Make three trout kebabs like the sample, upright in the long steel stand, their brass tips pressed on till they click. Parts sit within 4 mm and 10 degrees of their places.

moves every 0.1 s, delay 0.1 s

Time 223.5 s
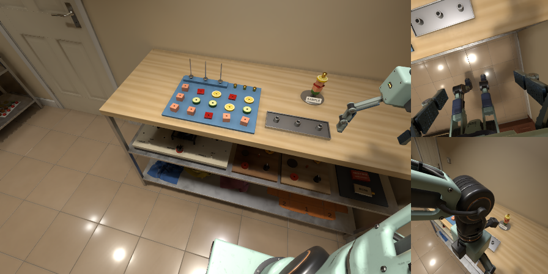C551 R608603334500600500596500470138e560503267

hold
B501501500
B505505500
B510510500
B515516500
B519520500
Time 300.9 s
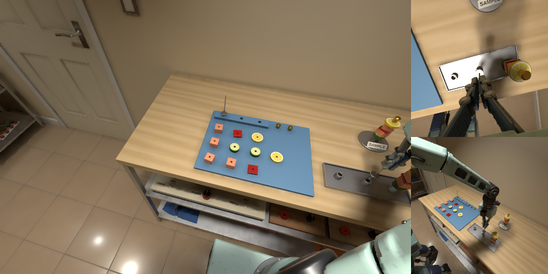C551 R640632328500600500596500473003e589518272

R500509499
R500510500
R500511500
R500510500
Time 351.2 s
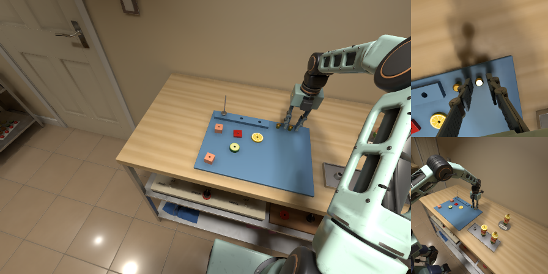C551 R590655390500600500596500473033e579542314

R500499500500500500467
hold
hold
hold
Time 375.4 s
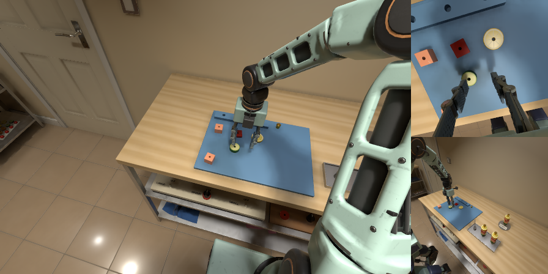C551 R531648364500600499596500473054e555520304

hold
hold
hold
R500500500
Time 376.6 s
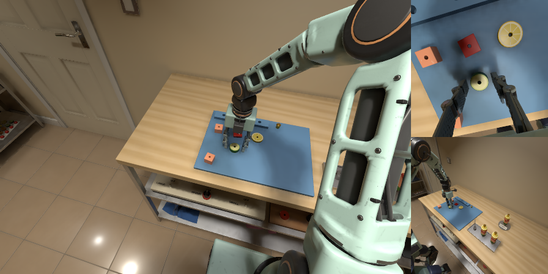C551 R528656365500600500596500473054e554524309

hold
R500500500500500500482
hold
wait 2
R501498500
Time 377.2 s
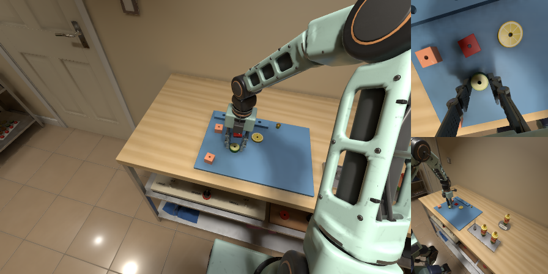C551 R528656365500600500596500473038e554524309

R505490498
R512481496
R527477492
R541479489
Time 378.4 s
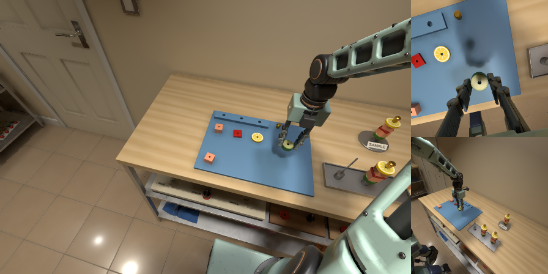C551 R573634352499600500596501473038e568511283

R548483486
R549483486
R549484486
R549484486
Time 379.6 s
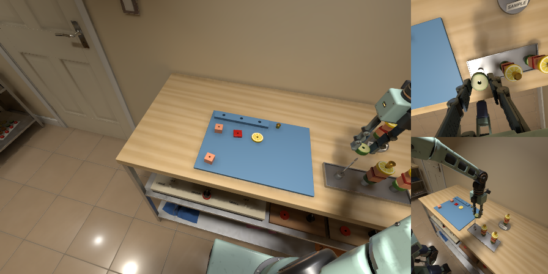C551 R619621338499600500596501473038e580512270

R498503495
R496505489
R496507489
R497508493
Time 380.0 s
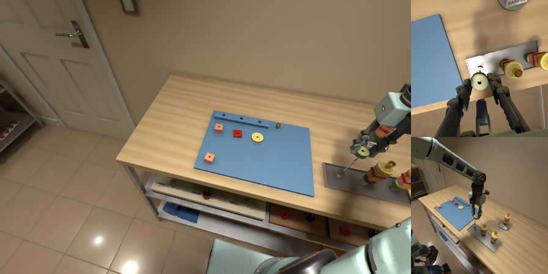C551 R618622335500600500596500473038e578511269

R499510497
R500512499
R500518500
R500524500
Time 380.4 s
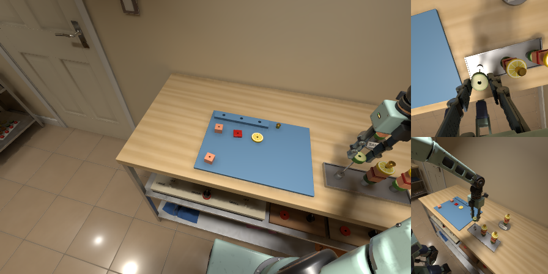C551 R618628334500600500596500473038e580512270

R499529500
R500532500
R500533500
R500531501
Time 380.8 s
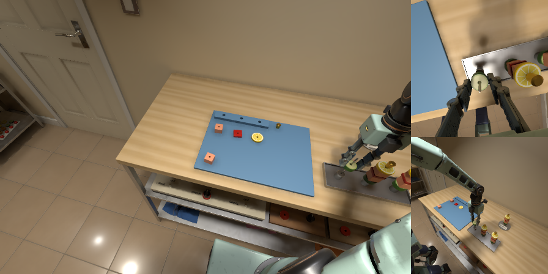C551 R618642334499600500596501473038e585517274

R500524500
R499516500
R500507500
R500502500
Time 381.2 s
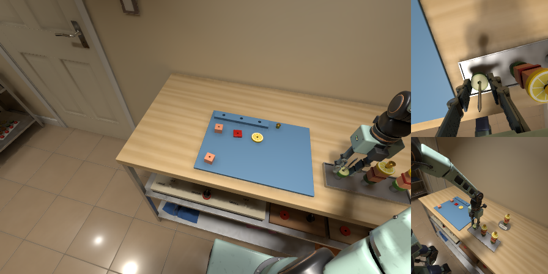C551 R618649334500600500596500473038e588519277

hold
hold
R500500500500500500512
hold
hold
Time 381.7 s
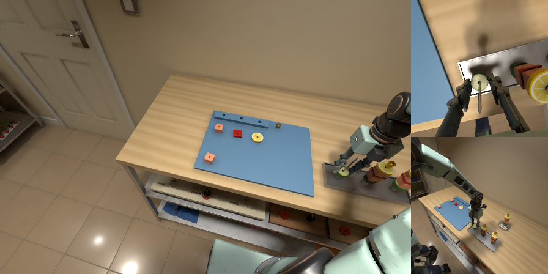C551 R618649334500600500596500473043e588520277

hold
R500493500
R500481500e495492491
R500466500e489487486
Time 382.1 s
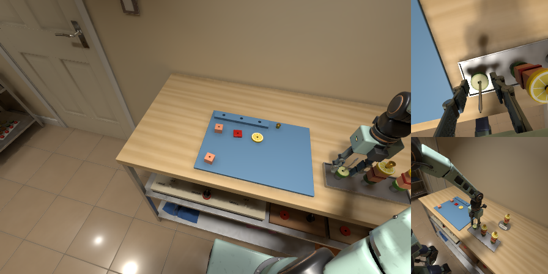C551 R618649334500600500596500473050e588519277

R500454499e482483484
R493451500500501500500e476481485
R482455503e473482488
R467471505500501500500
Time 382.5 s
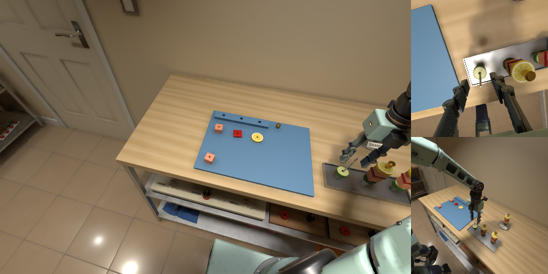C551 R616629334500600501596500472050e577510269

R455491507499502500500
R447505508499502501500
R446510509500502501500
R447511508500503500500
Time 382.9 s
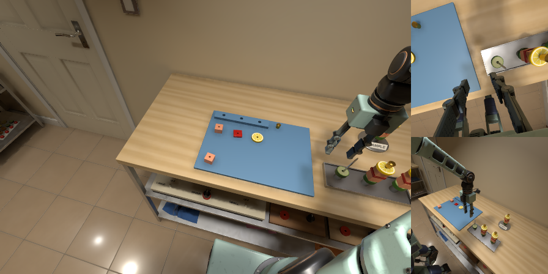C551 R599624337500600500595500470050e569507269

R447512508
R447513508500502501500
R447512507500502501500
R447512507500502501500e493501511
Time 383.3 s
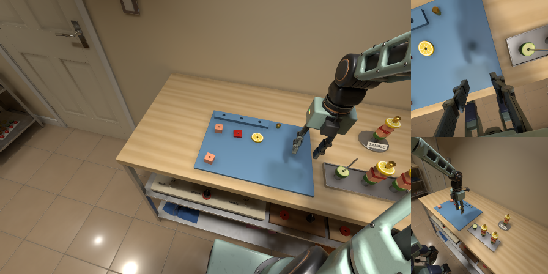C551 R573630341500600500594499466050e561506274

R447512508500502501500e494503513
R447513508501503501500e492504516
R447513508
R447512507500502500500
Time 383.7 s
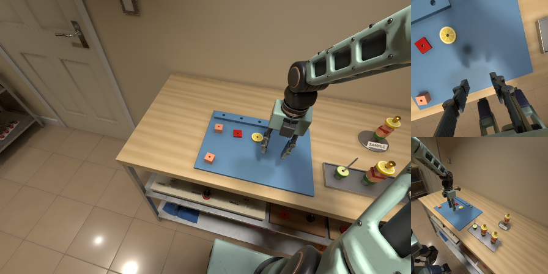C551 R553635344500600500593500463050e558506279

R447512508500503500500
R447512508500503501500
R448512508500502501500
R448512508501502501500
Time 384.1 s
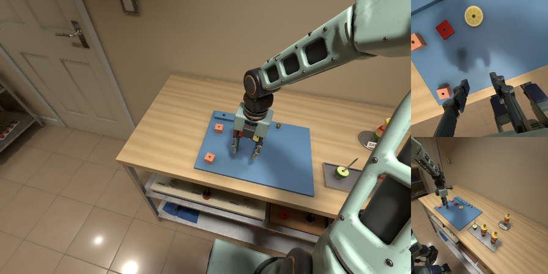C551 R527641348501600500591499460050e550511292

R448512508501502501500
R455510506500502501500
R467507505e488510516
R481504503e494506509
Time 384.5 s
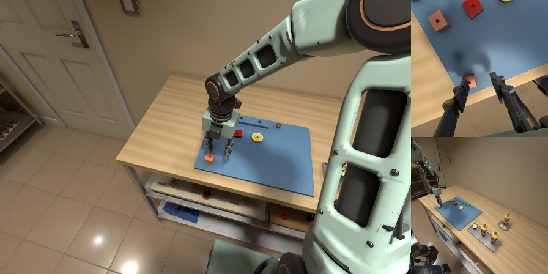C551 R507646351501600499590499457050e542515301

R493502501e498502503
R498500500
hold
hold
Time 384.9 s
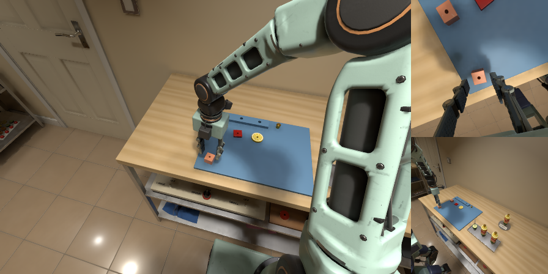C551 R503646352500600500590500457050e542516302

R500509501500501500496
R500517501
R500518501500500500500
R500512500
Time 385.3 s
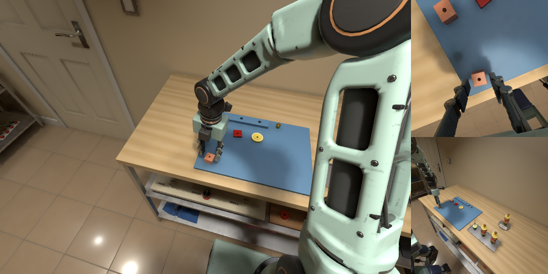C551 R503650352500600500590500456046e541518304

R500506499
R500502500
hold
hold
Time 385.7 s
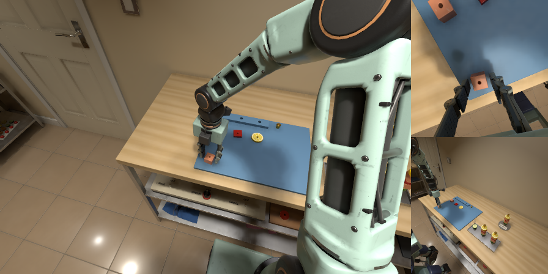C551 R503654352500600500590500456046e540519306

R500500500500500500482
hold
hold
hold
hold
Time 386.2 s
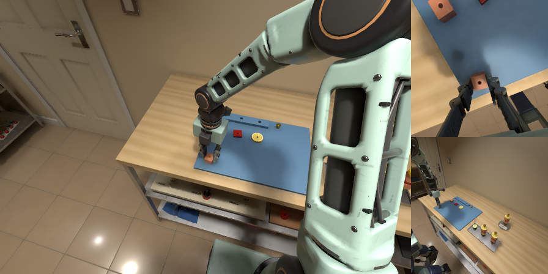C551 R503654352500600500590500456031e540519306

hold
R503495500
R508486499
R520480498
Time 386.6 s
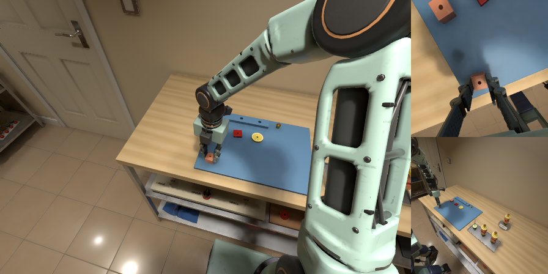C551 R504652352500600500590500456030e541519305

R536480496
R546483494500499500500e524487477
R550485494
R551486494500498500500
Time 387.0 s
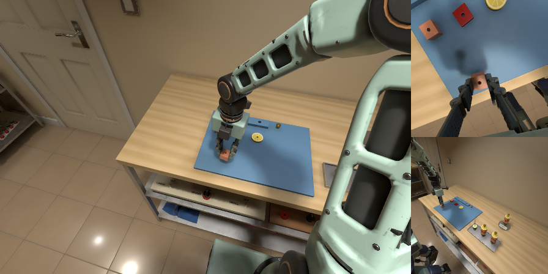C551 R520644350500600500590500457030e548513296

R550487495500497499500
R550487494499497499500
R550486494
R551486494500498500500
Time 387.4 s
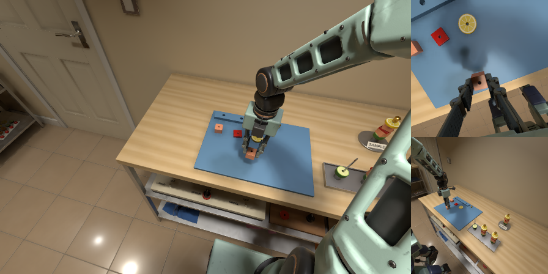C551 R544637347500600500592500461030e557508283

R551486494500497499500
R550487494500497499500
R550486495500498499500e513499485
R550486494499498499500e514500487
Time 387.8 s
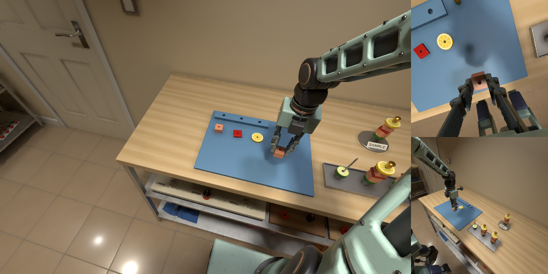C551 R564632345500600501593500464030e560506277

R550487494499497500500
R549487494500497500500
R551486494500498499500
R551486494500498499500
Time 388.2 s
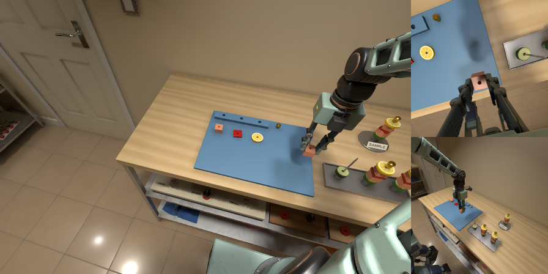C551 R588625341500600500595500468030e567507271

R550487495500497499500
R550488494
R549490494500498500500
R543493495500498500500
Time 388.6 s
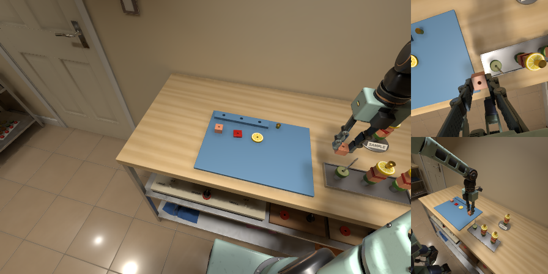C551 R607620339500600500596500471030e572508270

R532496496500498499500
R518498498
hold
R501500500
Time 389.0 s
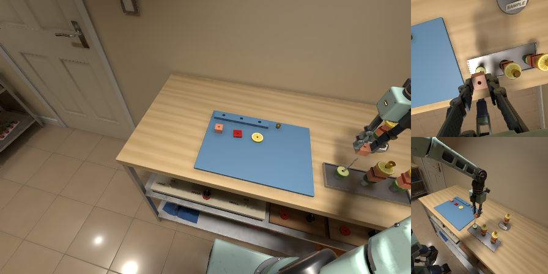C551 R619619337500600500596500473030e578511269

hold
hold
R498502495
R497505491
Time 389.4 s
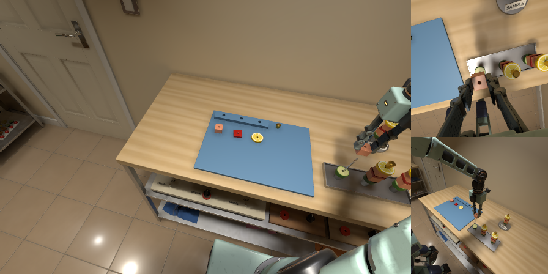C551 R619619337500600500596500473030e577510269

R497506491
R498507494
R499509497
R500510499e507504500
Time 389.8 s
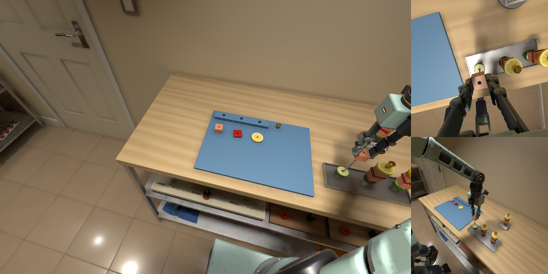C551 R618622334500600501596500473030e577510268

R500515500
R500520500
R500525501
R500527501
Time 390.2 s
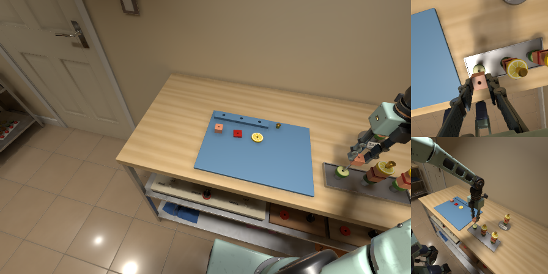C551 R618630334500600500596500473030e581513270

R500529500
R499528500
R500520500
R500512500
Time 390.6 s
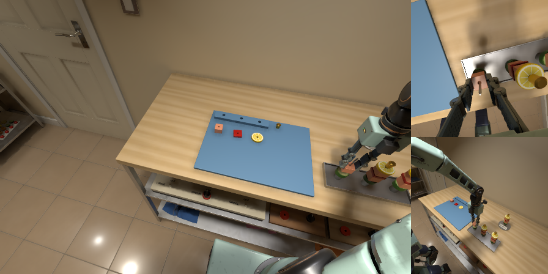C551 R618641334500600500596500473030e585516273

R500506500
R500502500
hold
hold
hold
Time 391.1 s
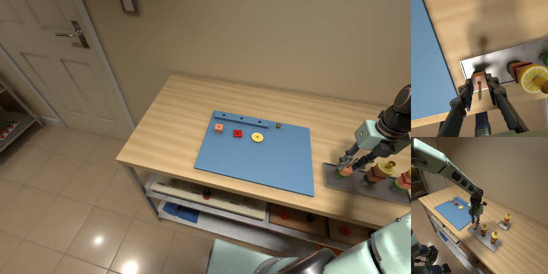C551 R618643334500600500596500473030e586517274

R500500500500500500520
hold
hold
hold
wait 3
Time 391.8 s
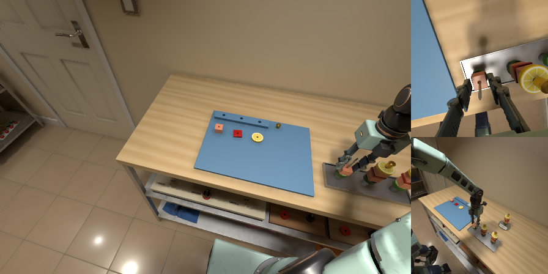C551 R618643334500600500596500473049e586517274

hold
R500498500
R500487500
R500473500
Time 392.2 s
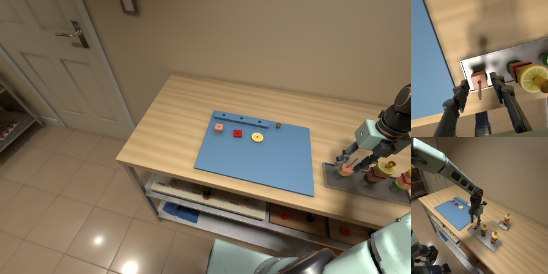C551 R618641334500600500596500473050e585516273

R497459501
R492454504
R478467513500499500500
R462486522499497501500e488495505
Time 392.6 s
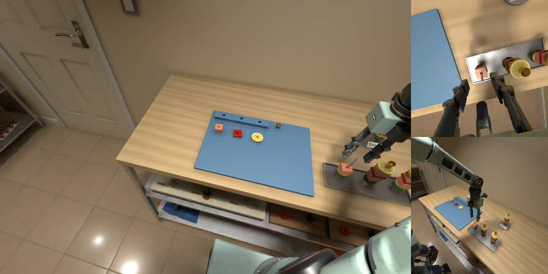C551 R615625335501600501596499473050e578511270

R454503527499497501500e494500513
R453512528500497500500e495503518
R453516528500497500500
R454516527500497500500
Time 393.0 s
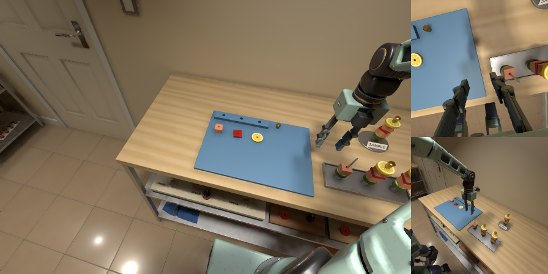C551 R594628348501600500598499478050e574511277

R455517526500497501500
R454517526500497501500
R454517527501497500500
R453517527501497500500
